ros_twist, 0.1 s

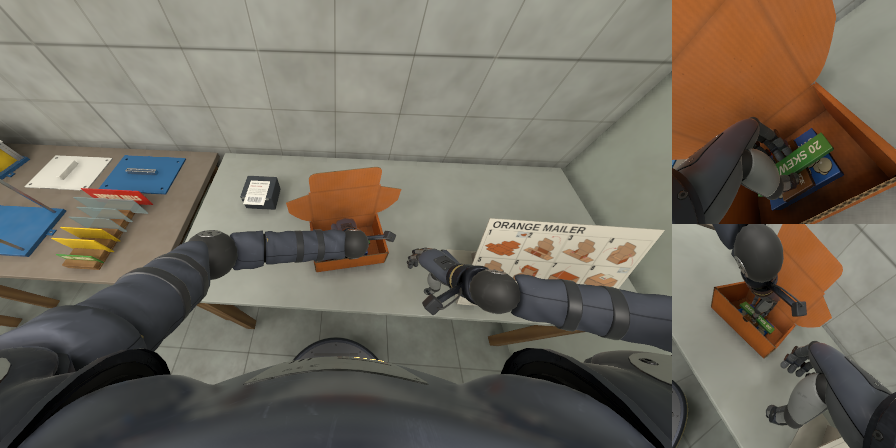R 328 -221 166, 0 1 -100, 94 34 0, 60, tips 15 10 124, 21 85 125, 4 84 125, -12 85 121, -27 83 111. L 496 -44 59, 3 0 -100, -99 -15 -3, 26, tips 16 -21 125, 21 -62 126, 4 -62 125, -13 -59 121, -27 -57 110. Base. Head 0 58. Camera 116 0 767, 53 0 -85, 0 -100 0

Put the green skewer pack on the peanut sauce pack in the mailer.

right_twist: {linear: {x: 0.000, y: 0.000, z: 0.000}, angular: {x: 0.00, y: 0.00, z: 0.00}}
right_gripper: {position: 0.060}
right_thumb: {thumb_x: 0.000, thumb_y: 0.000, thumb_z: 0.000}
right_index: {index_x: 0.000, index_y: 0.000, index_z: 0.000}
right_middle: {middle_x: 0.000, middle_y: 0.000, middle_z: 0.000}
right_ring: {ring_x: 0.000, ring_y: 0.000, ring_z: 0.000}
right_little: {little_x: 0.000, little_y: 0.000, little_z: 0.000}
left_twist: {linear: {x: 0.000, y: 0.000, z: 0.000}, angular: {x: 0.00, y: 0.00, z: 0.00}}
left_gripper: {position: 0.030}
left_thumb: {thumb_x: 0.000, thumb_y: 0.022, thumb_z: 0.000}
left_index: {index_x: 0.001, index_y: -0.016, index_z: 0.001}
left_middle: {middle_x: 0.000, middle_y: -0.016, middle_z: 0.000}
left_ring: {ring_x: 0.000, ring_y: -0.020, ring_z: 0.000}
left_little: {little_x: 0.000, little_y: -0.010, little_z: 0.000}
cmd_vel: {linear: {x: 0.000, y: 0.000}, angular: {z: 0.00}}
head: {pan: 0.00, tilt: 0.00}
